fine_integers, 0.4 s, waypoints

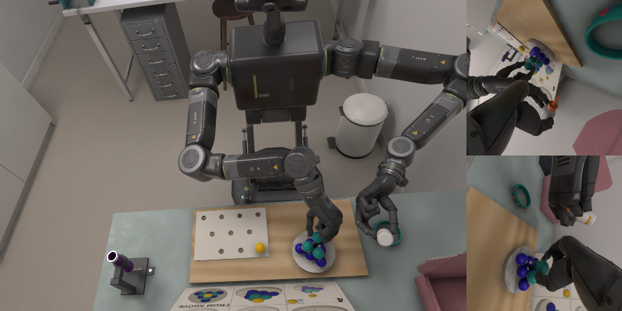R 554 88 95, 47 -27 -84, 48 88 0, 15, tips 15 25 124, 15 65 125, 7 45 62, -10 42 56, -22 42 51. L 569 230 163, 100 3 10, -6 91 41, 27, tips 15 -24 124, 23 -66 126, 7 -66 125, -10 -42 59, -21 -41 54. Base. Camera 845 -33 930, -56 -12 -82, -2 99 -13
55414,8831,9533,6397,24985,-1952,1476,1519,2523,12399,1525,6470,12521,664,4528,6228,-1048,4202,5600,-2210,4224,5090,56889,23033,16279,2946,14554,3651,2676,1494,-2412,12442,2331,-6607,12582,658,-6569,12504,-978,-4173,5905,-2140,-4094,5365,0,0,0

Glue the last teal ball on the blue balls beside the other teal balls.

55599,9132,7239,6395,24981,-1960,33,1603,3598,12143,1687,5436,12249,664,4452,6282,-1070,4224,5589,-2143,4143,5151,56910,23069,16277,2949,14547,3655,1280,1639,-3010,12338,2255,-6099,12465,655,-6504,12554,-1000,-4111,5971,-2096,-4014,5412,1,-1,-1
